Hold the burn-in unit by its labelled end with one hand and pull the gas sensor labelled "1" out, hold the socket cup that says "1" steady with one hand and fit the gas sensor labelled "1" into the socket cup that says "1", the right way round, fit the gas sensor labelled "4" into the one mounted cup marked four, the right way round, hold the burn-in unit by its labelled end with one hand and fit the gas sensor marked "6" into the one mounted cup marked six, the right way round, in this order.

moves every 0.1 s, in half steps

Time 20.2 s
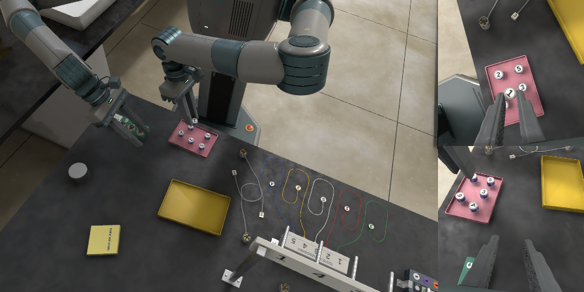C559 R464704376558579481469501405040e372646452 L501698392526595483446500416019e556605364

R589496418497492499500 L591498467501398502500
R589496418497492499500 L585498460501398502500
R587496419 L581498456501400502500
R587496419499494498500 L578498450500400500500e613502489
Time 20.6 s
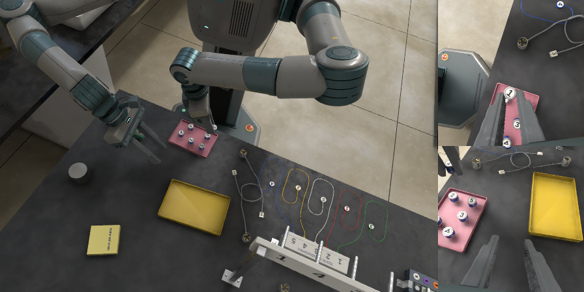C559 R480703361560578484474501403040e382648433 L517698384529596503511500401019e575606360

R587496419499494498500 L573496449500400500500
R589496418497492499500 L567496442500400500500
R590496420497492499500 L562496436500400500500
R590496420497494499500 L559498431500400500500
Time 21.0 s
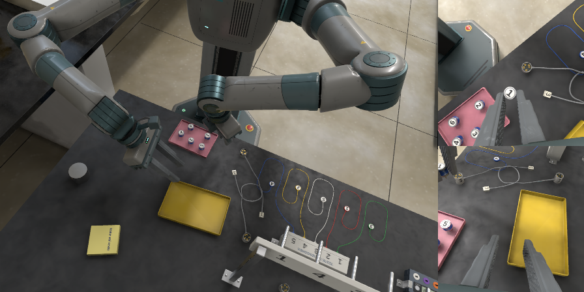C559 R495703347561578487478501402040e395649417 L529697375522596519564500423019e594606360

R588496421499494498500 L556498428499400498500
R587498419500494500500 L551498423499400498500e589508514
R587498419497494499500 L546498422500400500500e581506516
R587498419497494499500 L541498415502400499500
